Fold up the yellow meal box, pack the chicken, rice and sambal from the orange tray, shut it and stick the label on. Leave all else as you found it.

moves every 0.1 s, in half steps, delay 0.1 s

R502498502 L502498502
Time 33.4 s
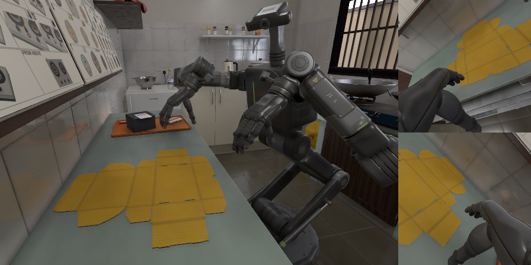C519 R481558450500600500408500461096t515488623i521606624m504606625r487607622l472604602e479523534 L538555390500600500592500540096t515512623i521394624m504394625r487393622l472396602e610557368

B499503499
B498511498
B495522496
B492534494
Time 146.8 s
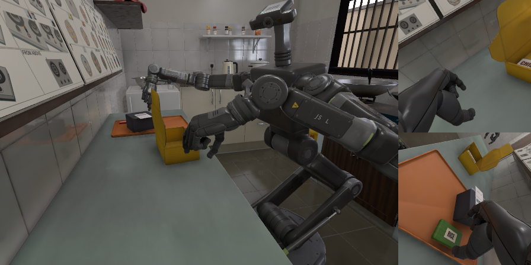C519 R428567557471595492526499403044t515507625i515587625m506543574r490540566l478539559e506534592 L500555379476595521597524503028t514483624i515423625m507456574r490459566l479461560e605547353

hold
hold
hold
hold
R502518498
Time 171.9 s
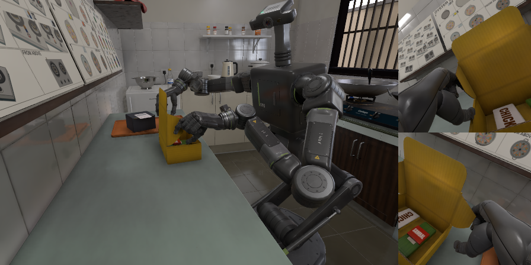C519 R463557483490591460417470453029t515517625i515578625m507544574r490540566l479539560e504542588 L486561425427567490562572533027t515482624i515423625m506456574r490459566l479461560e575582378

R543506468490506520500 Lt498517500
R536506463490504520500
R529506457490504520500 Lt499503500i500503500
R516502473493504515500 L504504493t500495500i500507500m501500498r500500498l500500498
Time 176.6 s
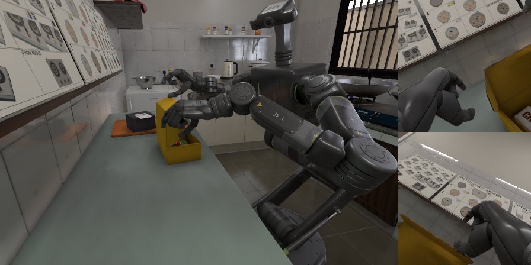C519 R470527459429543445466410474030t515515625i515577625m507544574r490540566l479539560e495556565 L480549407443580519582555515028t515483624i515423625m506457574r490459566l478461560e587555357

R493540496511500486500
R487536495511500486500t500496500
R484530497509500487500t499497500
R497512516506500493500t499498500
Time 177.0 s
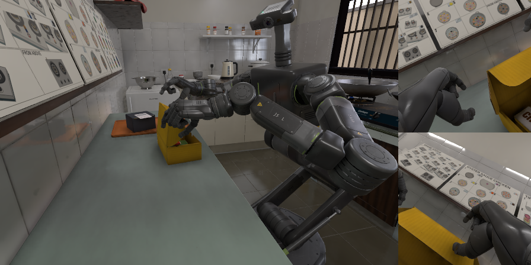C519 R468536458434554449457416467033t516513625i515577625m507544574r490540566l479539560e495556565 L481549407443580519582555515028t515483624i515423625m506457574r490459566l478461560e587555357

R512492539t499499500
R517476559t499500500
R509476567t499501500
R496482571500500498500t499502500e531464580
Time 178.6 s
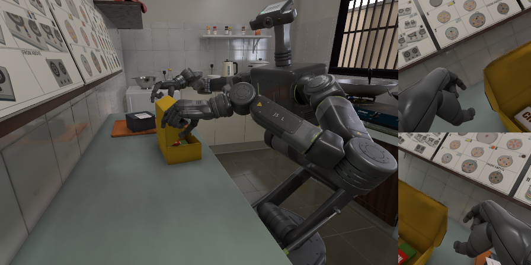C519 R455546484470580448428445457029t515516625i515577625m507544574r490540566l479539560e508542593 L480549407443580519582555515028t515483624i515423625m506457574r490459566l478461560e587555357

hold
R502498500
hold
hold
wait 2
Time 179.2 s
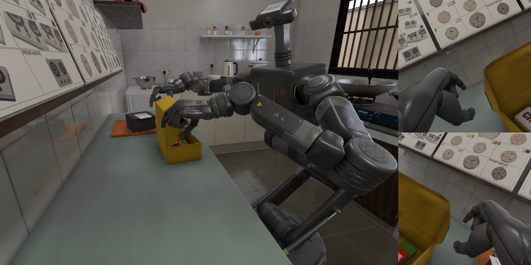C519 R454549483470580448428445457029t515516625i515577625m507544574r490540566l479539560e508543593 L480549407443580519582555515028t515483624i515423625m506457574r490459566l478461560e587555357

hold
R502498498
hold
R502498500
hold
R505496495 L502498509
R511496486e492498490 L501498525500502500500
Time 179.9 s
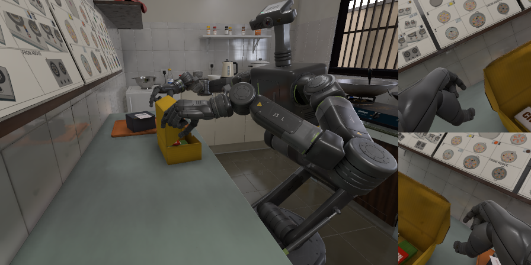C519 R454549483470580448428445457029t515516625i515577625m507544574r490540566l479539560e508543592 L480549407443580519582555515028t515483624i515423625m506457574r490459566l478461560e587555357

R517498477 L499500536500504500500
R519498477499500496500 L498498540500504500500
R517502479498500489500 L501500537505504495500
R514500482498500481500 L500500531515502489500
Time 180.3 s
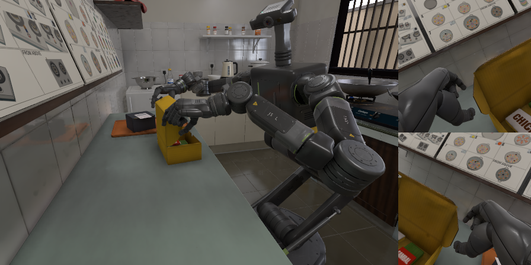C519 R457549479471580448427446458029t515516625i515577625m507544574r490540566l479539560e506544590 L480549414444580521583555514028t515483624i515423625m506457574r490459566l479461560e583557359

R505500487495500474500 L496500518524500482500
R494494489492498468500t500501500 L489494506529500479500
R486490491491500465500 L484490499529500477500
R484488490491500463500 L480488498531500478500
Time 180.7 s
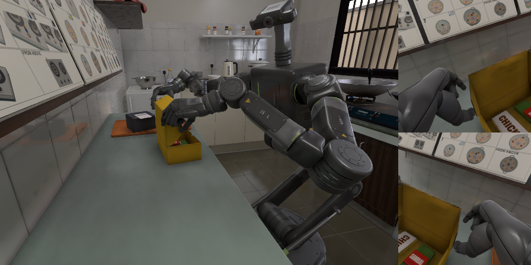C519 R458549476488582444418460459029t515516625i515577625m507544574r490540566l479539560e503543586 L479550417454582535589541521028t514483624i515423625m506457574r490459566l478461560e578557361

R488490489493496466500 L482490500529504479500
R491490486493490472500 L485490505524510482500
R495492483494482480500 L488492510517518487500
R502492480497472487500 L489492516509528494500t501501501
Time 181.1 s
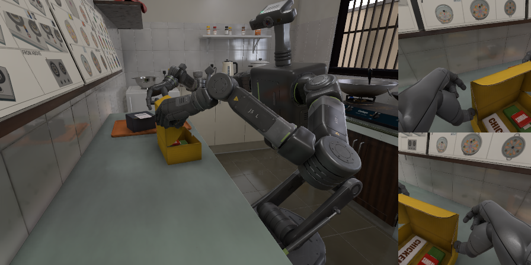C519 R456548473509580440413477457028t514517625i515577625m507544574r490540566l479539560e500541583 L475548418468580552595523523028t514483624i515423625m506457574r490459566l478461560e573556362

R506492481496470499500 L492492519504530503500
R511490486493476515500t501500500 L498490518497524516500
R516490491488484526500e506508509 L507490518492516527500t502500500
R522488494487488532500 L513488515489512532500
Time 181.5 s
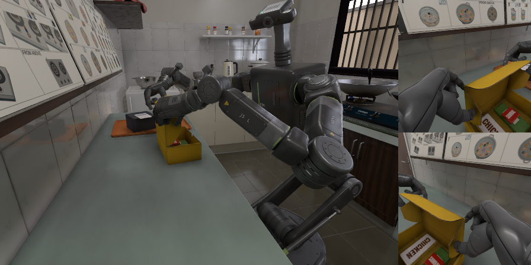C519 R457547469518578440423473442028t514517625i515577625m507544574r490540566l479539560e498542579 L474547422475578558596527505029t514484625i515423625m506457574r490459566l478461560e570556364

R521488496487490534500 L513490515489510534500
R519490498485490534500t502500499 L513490515489510534500
R515494497488492526500 L510494512492508527500e521510496
L505496507497504514500t502499500
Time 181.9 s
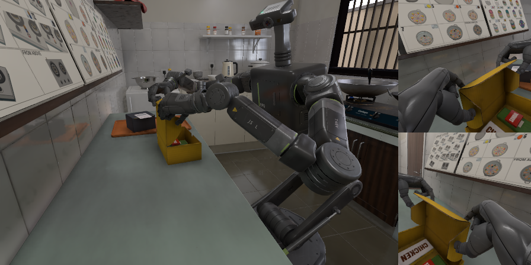C519 R460545468504574433437450440029t515517624i515577625m507544574r490540566l479539560e501545583 L476545425461575554587550494029t515484625i515423625m506457574r490459566l478461560e574560363

R504496499
L502498500
Rt501501501
Lt501499499
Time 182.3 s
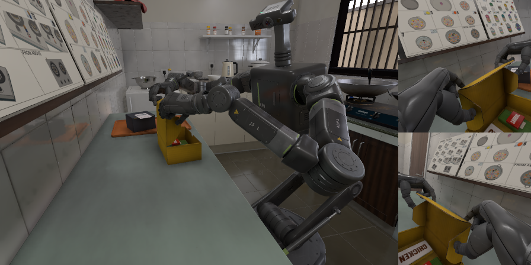C519 R461544468503574432439448440029t515516624i515577625m507544574r490540566l479539560e502546584 L476545426459573554585552493029t516484625i515423625m506457574r490459566l478461560e576560363

R504498501498500502500t501502501 L504498501500500502500
R515504505494502509500 L513504505498500512500t500499499
R526508512490504516500 L527508510496500520500t500499500
R536512514490504520500 L534512511495498524500
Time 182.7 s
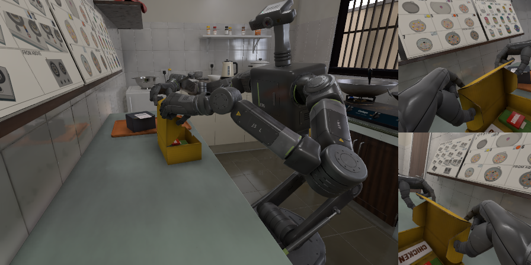C519 R462545468499572431441444442028t516518625i515577625m507544574r490540566l479539560e503546585 L477545426455572553582557493028t516483624i515423625m506457574r490459566l478461560e577561362

R536514514490504520500 L534514513495498524500
R534516511490502520500 L532518513495498524500
R532520511488502520500t500499500 L532520513495498524500
R532522511487502522500 L532522511497498524500t500500501i500501500
